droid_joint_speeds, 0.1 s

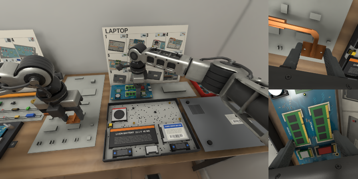R joints 74 15 -80 69 74 -90 -36, 521 -63 30, 0 0 -100, 100 -2 0, 83. L joints 85 57 -91 127 -95 88 -110, 346 198 83, 0 0 -100, 1 -100 0, 48. Torso joints 367. Base. Head -6 46. Camera 120 -8 442, 69 -7 -72, -10 -100 0

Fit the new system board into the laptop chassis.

[0.09, 0.13, 0.08, 0.25, 0.07, -0.17, 0.10, 0.31, 0.00, -0.01, 0.00, 0.00, 0.00, 0.00, 0.01, 0.62, 0.000, 0.000, 0.000, 0.00, 0.00, 0.00]
